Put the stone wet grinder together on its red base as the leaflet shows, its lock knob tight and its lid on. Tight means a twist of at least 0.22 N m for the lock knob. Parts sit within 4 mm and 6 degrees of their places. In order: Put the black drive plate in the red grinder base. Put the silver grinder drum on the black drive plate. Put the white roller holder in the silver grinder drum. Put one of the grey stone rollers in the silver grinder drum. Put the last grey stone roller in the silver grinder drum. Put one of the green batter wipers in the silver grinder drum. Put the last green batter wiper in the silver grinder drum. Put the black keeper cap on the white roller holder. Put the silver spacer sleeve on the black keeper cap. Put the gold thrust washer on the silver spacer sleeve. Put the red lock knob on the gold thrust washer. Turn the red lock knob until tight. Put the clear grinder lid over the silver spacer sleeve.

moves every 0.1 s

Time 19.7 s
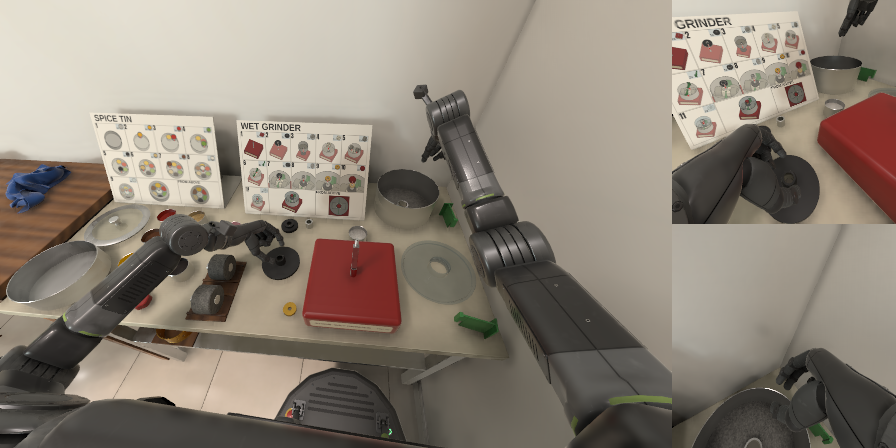C549 R568594404484594530588500548024t515528624i524566625m506567626r490541566l479539560e568579305 L455627341551585485472500404028t515483625i515423625m506457574r490460566l479461560e379601261 E507547

L501498498
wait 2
L501505499
L501512499
L501519499
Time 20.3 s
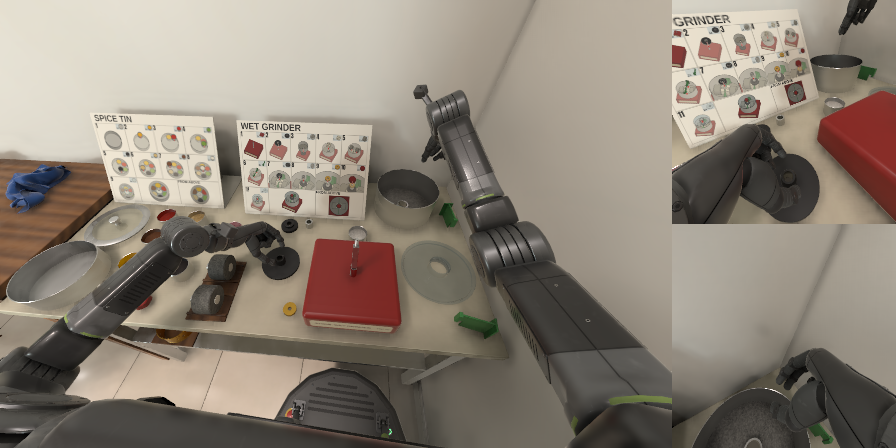C549 R568594404484594530588500548024t515528624i524566625m506567626r490541566l479539560e568579305 L455629340550585485472500404028t515483625i515423625m506457574r490460566l479461560e379602261 E507547

L501520499
L501517499
L501512499
hold
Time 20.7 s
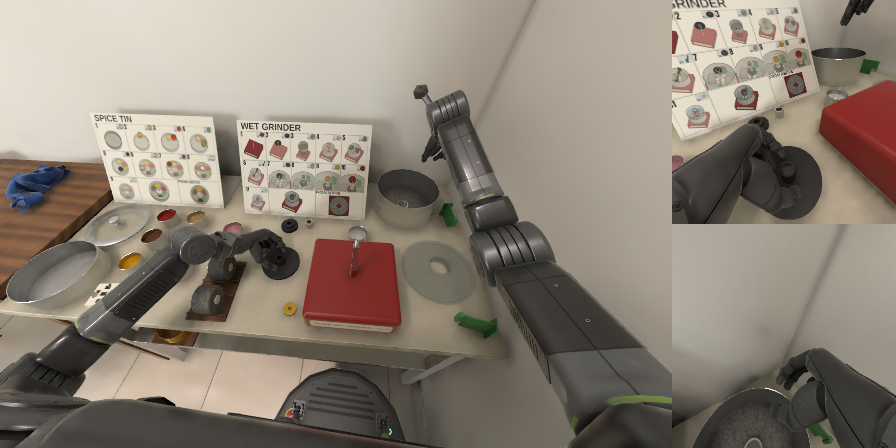C549 R568594404484594530588500548024t515528624i524566625m506567626r490541566l479539560e568579305 L455636340551585485472500404028t515483625i515423625m506457574r490460566l479461560e380604259 E507547

L501501499
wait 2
Lt500495500i500505500
L501499499
Lt500495500i500505500
